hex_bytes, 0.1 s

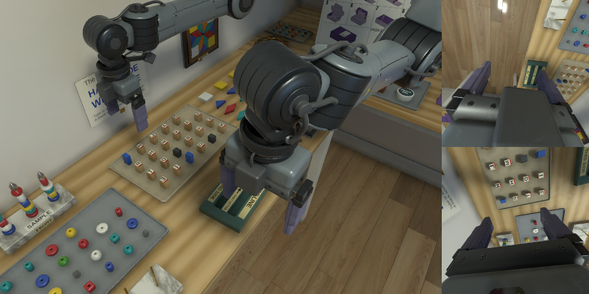R -232 522 620, 0 100 0, 80 0 -60, 94. L 55 401 279, 0 100 0, -80 0 60, 94. Base. Camera 725, 0 71 70, 100 1 0

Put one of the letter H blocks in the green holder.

80080080080080080000080080080080080080000081A8107FF
